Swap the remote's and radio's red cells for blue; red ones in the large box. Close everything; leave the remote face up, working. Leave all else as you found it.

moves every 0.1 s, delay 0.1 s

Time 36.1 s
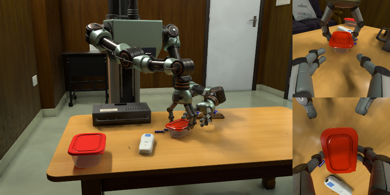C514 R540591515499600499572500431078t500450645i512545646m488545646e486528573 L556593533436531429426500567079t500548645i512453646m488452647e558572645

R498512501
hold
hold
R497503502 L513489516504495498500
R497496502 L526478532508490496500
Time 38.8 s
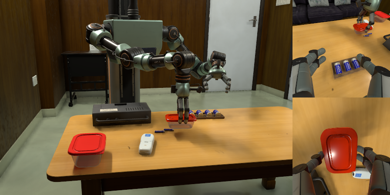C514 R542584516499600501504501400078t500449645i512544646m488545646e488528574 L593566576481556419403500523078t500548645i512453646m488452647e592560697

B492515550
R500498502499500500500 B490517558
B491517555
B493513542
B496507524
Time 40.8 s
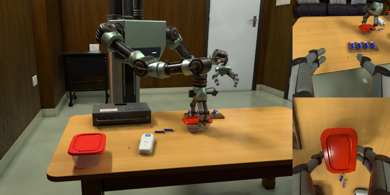C514 R560591528499600500523500403078t500449645i512544646m488545646e502540583 L613566607497556417400500504078t500548645i512453646m488452647e589560726

hold
hold
hold
R500500500
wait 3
R499499501t500520499i500485499m500485499
R499498501t500499500i500500501m500500501
Rt500498500i500501500m500501500
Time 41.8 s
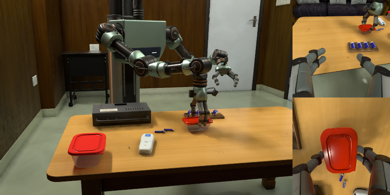C514 R560591528499600500523500403080t500448645i512545646m488546646e503539583 L613566607497556417400500504078t500548645i512453646m488452647e589560726

Rt500497500i500502500m500502500
Rt500497500i500503500m500503500
R499497500t500494500i500509500m500509500
R499487499t500487500i500516500m500516500
R496477497500497500500t500481500i500522500m500522500
R484478488499485499500t500486501i500518500m500518500
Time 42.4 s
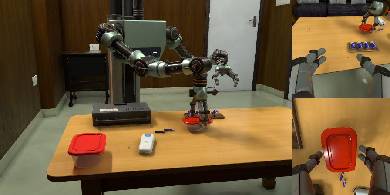C514 R560588528499600500523500403104t500437645i512558647m488558647e503538582 L613566607497556417400500504078t500548645i512453646m488452647e589560726

R470486477499473499500t500493501i500512500m500512500
R460492469499464499500t500498500i500505500
R457493466498460500500
R457494467497460500500
R457494466497459500500
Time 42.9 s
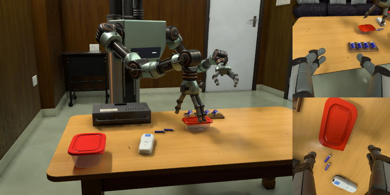C514 R544582515501600497569497428126t500426646i512574647m488574647e492543575 L613566607497556417400500504078t500548645i512453646m488452647e589560726

R457494465497459500500
R457495466497460500500
R457495466497460501500
R457495466496460501500
R458494466496460501500
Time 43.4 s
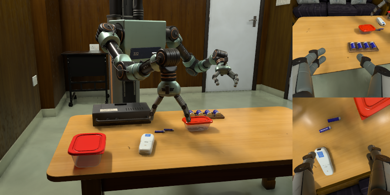C514 R522580497504600494599495491126t500425646i512574647m488574647e478542565 L613566607497556417400500504078t500548645i512453646m488452647e589560726

R457494466496459501500
R458494466495460502500
R459495468495462502500
R474496480497476501500
R489497493499490500500
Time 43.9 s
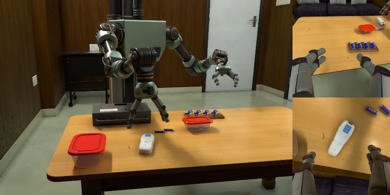C514 R501578480507599491583499556126t500425646i512574647m488574647e466536557 L613566607497556417400500504078t500548645i512453646m488452647e589560726

R499499500
hold
hold
B506503493
B516509481
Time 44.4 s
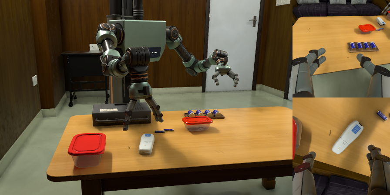C514 R500577480508599490581499558126t500425646i512574647m488574647e466536557 L613566606496556417400500504078t500548645i512453646m488452647e590560725

B528516466
B539523452
B547527441
B554530434
B558531429
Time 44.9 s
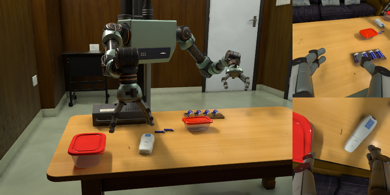C514 R487577470506599489590500543126t500425646i512574647m488574647e466536552 L620566576482556419402500521078t500548645i512453646m488452647e617560697

B561532425
B560531426
B555529433
B549527439
B539522451
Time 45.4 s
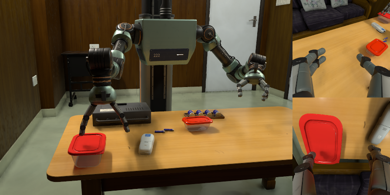C514 R465578460503599489598500520126t500425646i512574647m488574647e465536545 L620567530463556426411500545078t500548645i512453646m488452647e647560648

B529517463
B517510478
hold
hold
hold
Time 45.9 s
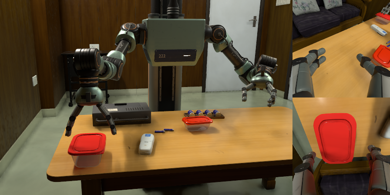C514 R458577459502599488599499513126t500425646i512574647m488574647e464536543 L618566517458556429414500551078t500548645i512453646m488452647e654560633

hold
hold
hold
hold
R494512503500501500500
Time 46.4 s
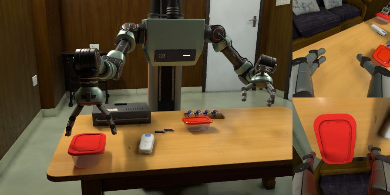C514 R458577459502599488599499513126t500425646i512574647m488574647e464536543 L618566517458556429414500551078t500548645i512453646m488452647e653560633

R488525504500502500500
R489528504
R496519502
R500509501
hold
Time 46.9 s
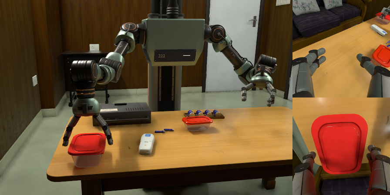C514 R455588460502599488599499511126t500425646i512574647m488574647e463539545 L618566517458556429414500551078t500548645i512453646m488452647e653560633

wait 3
Rt500504500i500496500m500496500
Rt500505500i500495500m500495500
hold
Rt500504500i500496500m500497500
Rt500503500i500496500m500496500
Rt500503500i500496500
Rt500503499i500496499m500497499
Rt500503500i500496500m500497500
Rt500498500i500501500m500496500
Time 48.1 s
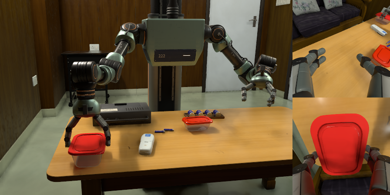C514 R454588460502599488599499511115t500433645i512565647m488565647e463539545 L618566517458556429414500551078t500548645i512453646m488452647e653560633

Rt500503502i500497501m500498501
Rt500511503i500492502m500494502
Rt500519503i500486502m500489502
Rt500519502i500486502m500487502
Ri500485502m500486502
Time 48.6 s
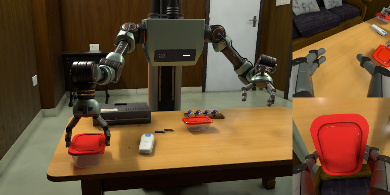C514 R454588460502599488599500511111t500435646i512563647m488564647e463539545 L618566517458556429414500551078t500548645i512453646m488452647e653560633

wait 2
R500492501i500485502 Lt500509500i500491500m500491500
R500486501500503500500 Lt500516500i500483500m500484500
R500486501500515500500 Lt500515500
R500491501501527500500 Lt500510500i500491500
R501494500502535500500
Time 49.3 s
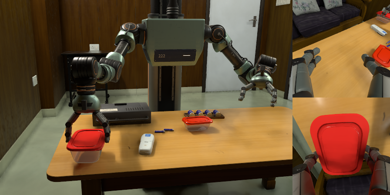C514 R454584460500599488600499492111t500435646i512563647m488563647e463538545 L618566517458556429414500551109t500564645i512437647m488437647e653560633

R500495500502536500500
R500495501501536500500
R500495501500537500500
R500494501500537500500
R501494501499536500500
